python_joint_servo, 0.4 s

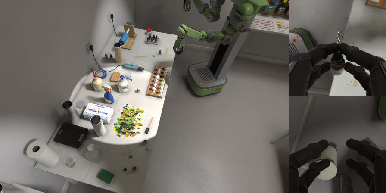R joints 78 -7 88 34 115 153 -53, 171 -634 89, 0 0 -100, 0 100 0, 28, tips 18 -22 146, 18 22 147, -18 22 147, -18 -22 147. L joints -3 27 64 26 71 -160 -126, 613 169 151, 0 0 -100, 94 -33 0, 0, tips 18 8 146, 18 -5 146, -18 -19 146, -18 18 146. Torso joints 579. Base. Camera 1294 1383 1328, -16 -55 -82, -96 27 1
right.servo_j([1.367, -0.118, 1.527, 0.595, 2.014, 2.676, -0.925])
right.gripper.move(0.028)
right.move_thumb(0.018, -0.022, 0.146)
right.move_index(0.018, 0.022, 0.147)
right.move_middle(-0.018, 0.022, 0.147)
right.move_ring(-0.018, -0.022, 0.147)
left.servo_j([-0.050, 0.473, 1.120, 0.455, 1.235, -2.794, -2.195])
left.gripper.move(0.000)
left.move_thumb(0.018, 0.008, 0.146)
left.move_index(0.018, -0.005, 0.146)
left.move_middle(-0.018, -0.019, 0.146)
left.move_ring(-0.018, 0.018, 0.146)
torso.move(0.579)
base.move(0.000, 0.000, 0.000)

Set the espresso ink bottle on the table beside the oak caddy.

left.servo_j([-0.049, 0.474, 1.119, 0.455, 1.236, -2.793, -2.195])
left.move_thumb(0.018, 0.005, 0.145)
left.move_index(0.018, -0.002, 0.145)
left.move_middle(-0.018, -0.014, 0.145)
left.move_ring(-0.018, 0.014, 0.145)
base.move(0.029, 0.048, 0.001)
